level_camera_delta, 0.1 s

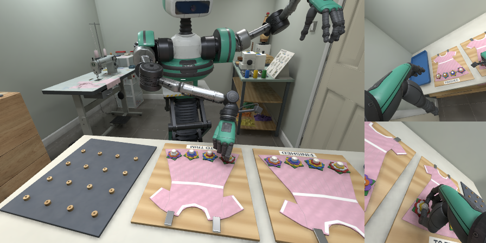R 157 439 556, 0 100 -2, -33 -1 -94, 6, tips 18 32 107, 18 60 108, 6 45 64, -10 42 58, -22 41 52. L 462 43 702, 0 100 0, -13 0 99, 96, tips 15 12 123, 21 -106 124, 4 -106 125, -13 -107 122, -28 -104 102. Base. Camera 1264, -1 45 89, 100 3 0

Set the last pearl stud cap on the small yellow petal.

R500500500500500500499t499500500i499500500m500500500r500499500l500500500 L500500500 B500500500
